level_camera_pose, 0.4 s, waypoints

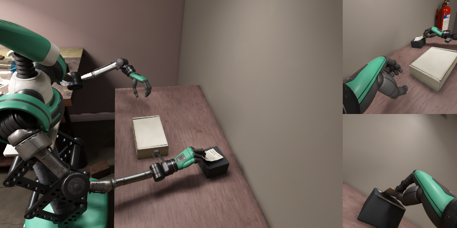R 190 836 744, 83 43 34, 41 -90 15, 0, tips 14 40 124, 24 49 125, 6 55 125, -10 41 57, -22 41 52. L -125 794 1153, 14 87 -47, -94 27 20, 40, tips 15 -19 124, 21 -74 126, 4 -74 126, -12 -75 121, -28 -77 109. Base. Camera 1805, 4 63 78, 100 -6 0
R547709436583543534541410515000t500500500i500500500m500500500r500500500l500500500 L469699538514587453406527520040t500500500i500500500m500500500r500500500l500500500 B500500500

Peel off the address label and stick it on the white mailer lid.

R548697436583543534541410515000t502509497i499498499m499497498r501500501l500500499 L469699538514587452406526520040
